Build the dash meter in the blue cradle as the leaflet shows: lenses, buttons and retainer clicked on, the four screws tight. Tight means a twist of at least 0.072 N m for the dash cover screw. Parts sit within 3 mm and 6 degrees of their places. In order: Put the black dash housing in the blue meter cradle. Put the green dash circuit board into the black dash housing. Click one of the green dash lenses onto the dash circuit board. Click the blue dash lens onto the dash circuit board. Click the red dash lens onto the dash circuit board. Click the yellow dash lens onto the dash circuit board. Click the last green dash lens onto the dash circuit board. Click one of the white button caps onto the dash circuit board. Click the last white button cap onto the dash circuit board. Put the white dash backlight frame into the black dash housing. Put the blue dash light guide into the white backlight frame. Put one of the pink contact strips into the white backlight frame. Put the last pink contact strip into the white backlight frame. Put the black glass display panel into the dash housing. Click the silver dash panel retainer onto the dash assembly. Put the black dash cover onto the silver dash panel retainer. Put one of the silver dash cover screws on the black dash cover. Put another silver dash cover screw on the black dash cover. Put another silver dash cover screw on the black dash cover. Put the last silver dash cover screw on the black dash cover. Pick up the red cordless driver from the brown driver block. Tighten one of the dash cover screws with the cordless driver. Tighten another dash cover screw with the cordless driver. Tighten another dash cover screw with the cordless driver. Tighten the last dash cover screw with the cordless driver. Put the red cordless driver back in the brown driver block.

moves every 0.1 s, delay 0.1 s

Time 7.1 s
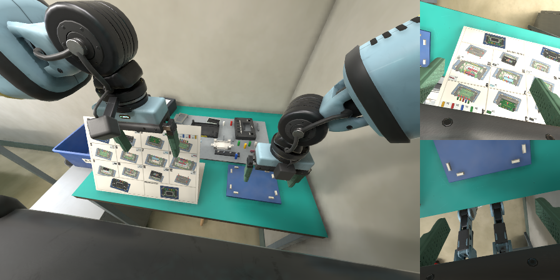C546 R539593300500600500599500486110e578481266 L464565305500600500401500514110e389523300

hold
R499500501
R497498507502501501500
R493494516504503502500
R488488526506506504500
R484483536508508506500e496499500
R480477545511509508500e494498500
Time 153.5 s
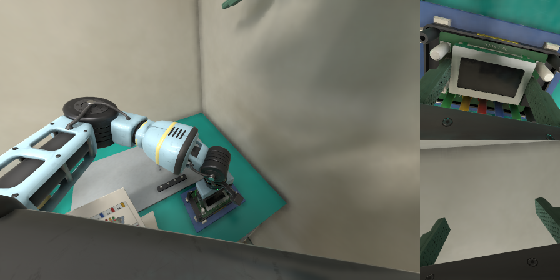C546 R503491380454534582530593479110e565479267 L502632304500600500413500451092e431554318

hold
hold
hold
L500495500
L500489500
L500482501
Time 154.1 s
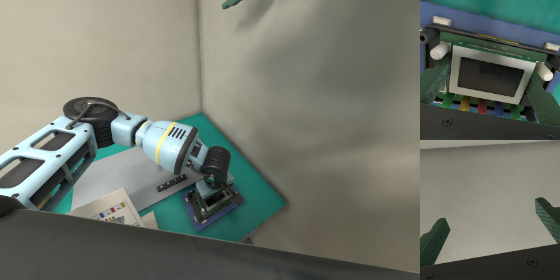C546 R503492380454534582530593479110e565479267 L502631304500600500413500451097e430552318

L498478503500500500460
L495478509500500500460
L491482517500499500460
L485489529500499500460
L480495539500499500470
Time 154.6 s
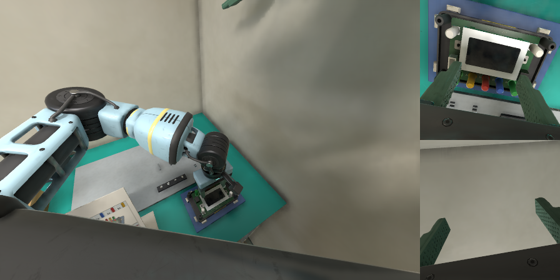C546 R503492380454534582530593479110e565479267 L500620310500600500413500450057e424546318

L477499545500498500500
L475500547
L475501547500499500500
L475500547500499500500
L476500546500498500500e492498498
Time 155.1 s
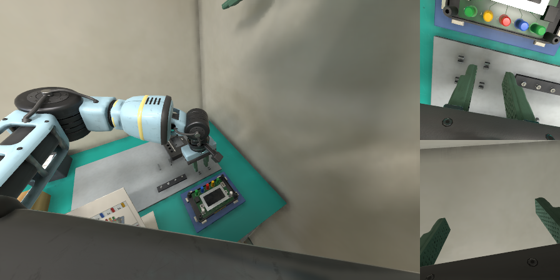C546 R503492380454534582530593479110e565479267 L487620334500600500414500448034e414547315

L476500547
L476500547500498500500
L475500546
L476500546
L476500546501499501500
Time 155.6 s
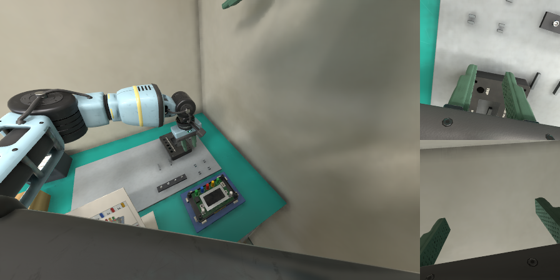C546 R503492380454534582530593479110e565479267 L474620360500600499416500446034e414548315

L477501544501498501500
L479503540
L484509530500499500500
L491514518
L496515509
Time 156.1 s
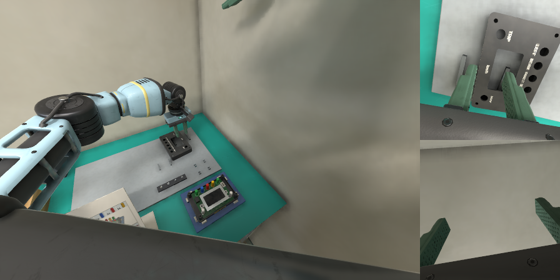C546 R503492380454534582530593479110e565479267 L463622380500600498417499444034e423553317

L499513504
L500508501
hold
hold
hold
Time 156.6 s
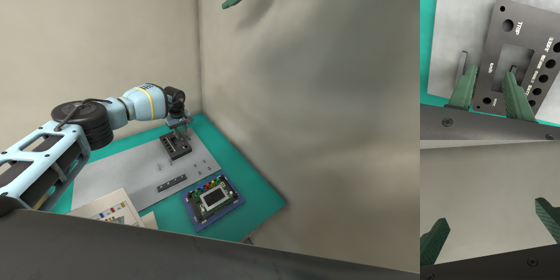C546 R503492380454534582530593479110e565479267 L462627381500600499417499444034e424555317

L501504501
L502509501501500500500
L502513500
L501513500
L500511500
L500507500
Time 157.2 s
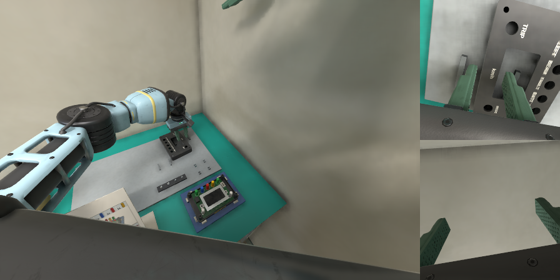C546 R503492380454534582530593479110e565479267 L463632382500600500417500444034e426558317

L499503500
hold
hold
L500500500500500500466
hold
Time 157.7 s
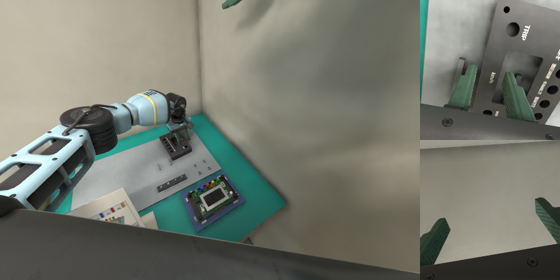C546 R503492380454534582530593479110e565479267 L463633382500600500417500444033e426559317

hold
hold
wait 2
L500495500
L500488500
L500481500
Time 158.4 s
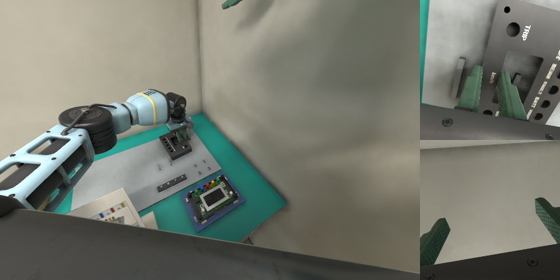C546 R503492380454534582530593479110e565479267 L463631382500600500417500444021e425557317

L501478500
L501477499
L501476498
L502479495499501500500
L505481490499505500500
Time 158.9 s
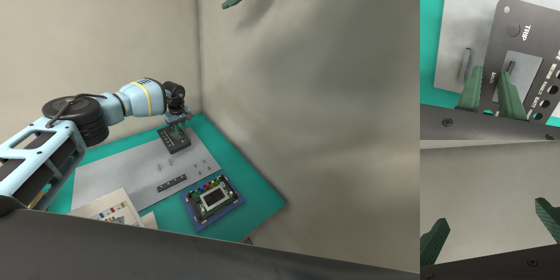C546 R503492380454534582530593479110e565479267 L463619381500600500417500444021e422551317

L510487479500513500500
L515492470500522500500
L520497461500528500500e485491497
L523499456500530500500
L524500454499531500500
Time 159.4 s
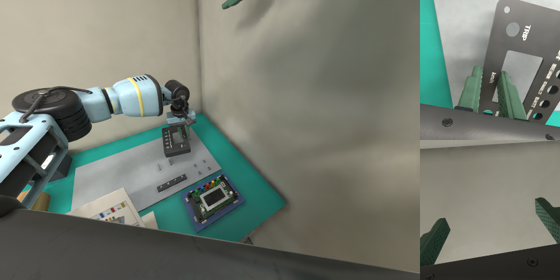C546 R503492380454534582530593479110e565479267 L472615364500600501402500482021e414546315

L524501453499531500500
L524500453499531500500
L525499453499531500500
L524499454500531500500
L525500453500531500500e510496503
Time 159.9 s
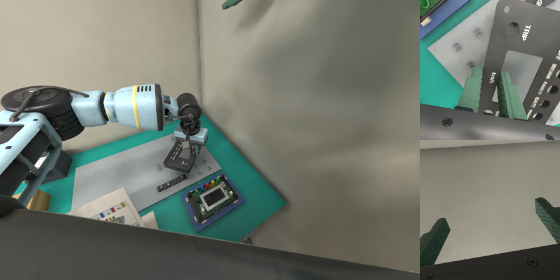C546 R503492380454534582530593479110e565479267 L485615338500600500408500540021e413545315

L525501452499531501500e515496504
L523501454499530501500e517498504
L521501458499528500500
L519503463500525500500
L514507474500518500500
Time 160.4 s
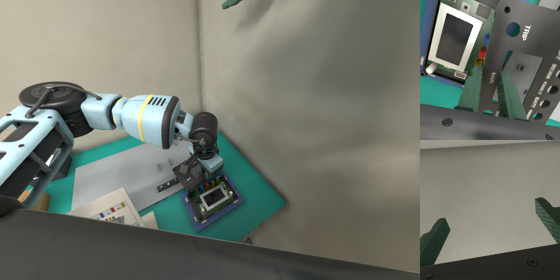C546 R503492380454534582530593479110e565479267 L497616315499600500442500582021e422544317

L508511484499510500500
L503513493499504500500
L501511498
L500507500
hold
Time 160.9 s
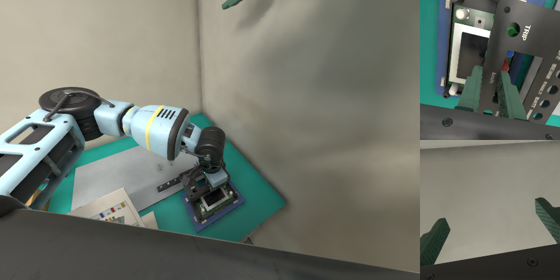C546 R503492380454534582530593479110e565479267 L499621310499600499450501587021e425548318

L500500500
hold
L501499499501500500500
L503499496
L506500490
L510500482
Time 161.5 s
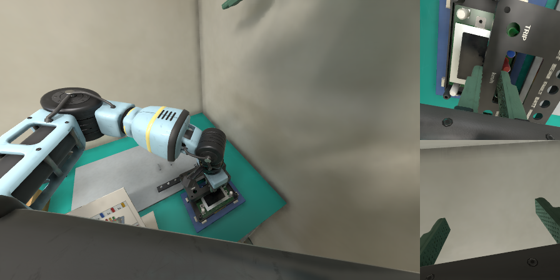C546 R503492380454534582530593479110e565479267 L500621309499600500450500587021e427548318

L513500477
L514499476
L512500480
L507504487500500499500
L503507495
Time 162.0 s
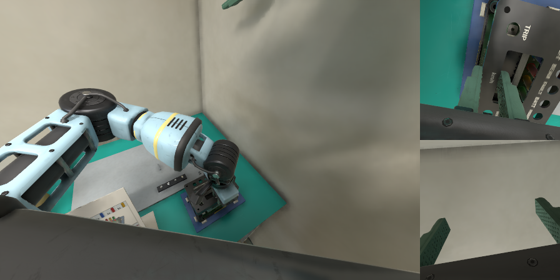C546 R503492380454534582530593479110e565479267 L506622298499600500450500587021e434549318

L500508499
L500508500
L500509500
L500508500
L500508500
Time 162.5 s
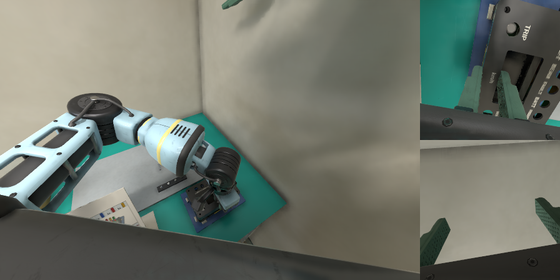C546 R503492380454534582530593479110e565479267 L506626297500600500450500587021e435552318

L500508500
L500507500
L500505500
hold
hold
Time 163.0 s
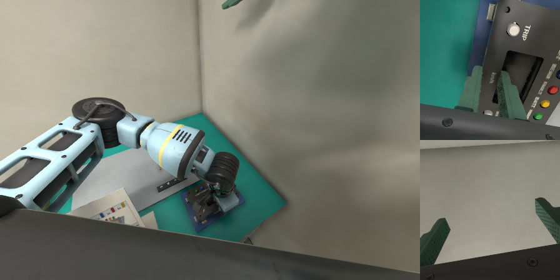C546 R503492380454534582530593479110e565479267 L506630297500600500450500587021e435554318

hold
L500501501500500500510
L500501501500500500506
hold
L500500500
L500496500
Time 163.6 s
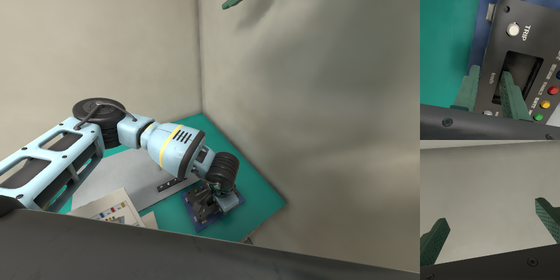C546 R503492380454534582530593479110e565479267 L506630297500600500450500587027e435554318

L500491500
L498484501
L494479504e493484501
L487480511500500500487e484483500
L478487520
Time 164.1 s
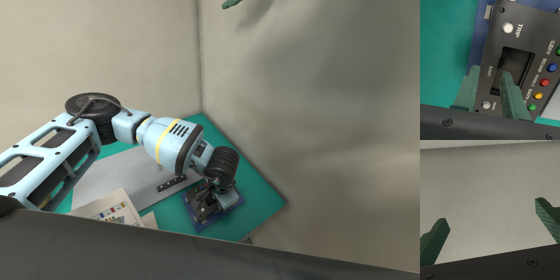C546 R503492380454534582530593479110e565479267 L505622298500600500450500587025e431548318

L468493527
L460498531
L455500530
L452500526
L449499518
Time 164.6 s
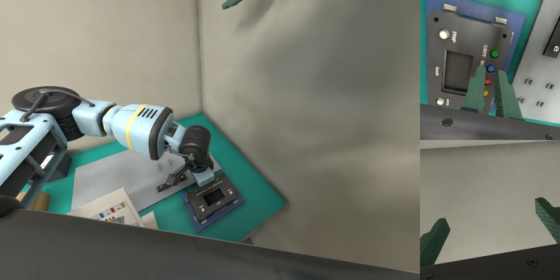C546 R503492380454534582530593479110e565479267 L485620313500600500450501587014e407546313

L446500510500500501500e452495478
L446501503e453495474
L448500499e455498471
L456504497e463501473
L467511497
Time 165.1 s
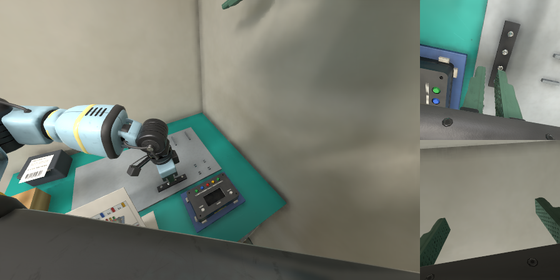C546 R503492380454534582530593479110e565479267 L457620317500600500450500587014e383545299

L481515499
L492516500
L497511500
L499505500
hold
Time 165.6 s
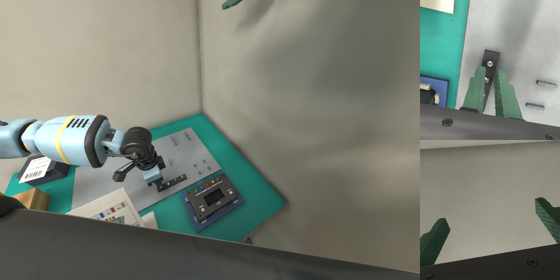C546 R503492380454534582530593479110e565479267 L449626316500600499450501587014e379548296

hold
hold
L501506500
L501513500
L501518500
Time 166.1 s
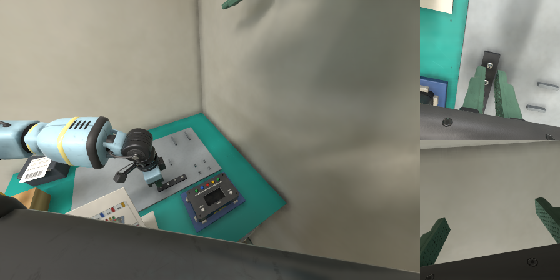C546 R503492380454534582530593479110e565479267 L450629316500600499450500587014e380549297

L500518500
L500515500
L500510500
hold
L500501500
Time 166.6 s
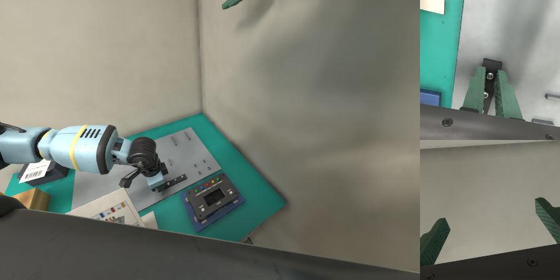C546 R503492380454534582530593479110e565479267 L450636316500600499450500587014e381552298

L500500500500500500486
hold
hold
hold
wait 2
L500495500
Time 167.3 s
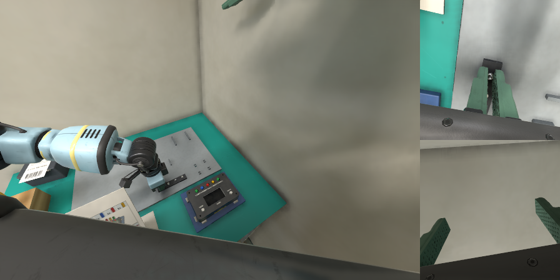C546 R503492380454534582530593479110e565479267 L450636316500600499450500587008e381552298

L500489500
L500482500
L500478500
L501477500e498486499
L502478500
